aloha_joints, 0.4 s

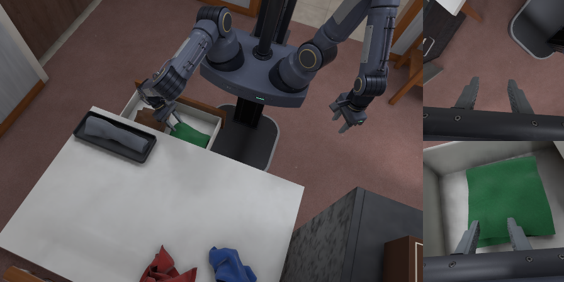R joints 5 89 -57 106 -82 -77 -13, 315 -268 719, 10 61 -79, 98 -19 -2, 44. L joints 60 -8 26 132 -19 45 -77, 244 364 1023, 0 0 -100, -82 -57 -1, 45. Torso joints 588. Base. Camera 959 98 1940, -45 -13 -88, -36 93 5
[1.053, -0.136, 0.449, 2.304, -0.328, 0.779, -1.350, 0.41, 0.092, 1.556, -0.995, 1.848, -1.436, -1.341, -0.221, 0.40, 0.588, 0.000, 0.000, 0.000]

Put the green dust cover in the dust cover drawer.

[1.054, -0.134, 0.450, 2.305, -0.330, 0.776, -1.348, 0.41, -0.018, 1.518, -0.924, 2.031, -1.176, -1.211, -0.124, 0.42, 0.589, 0.000, 0.000, 0.000]
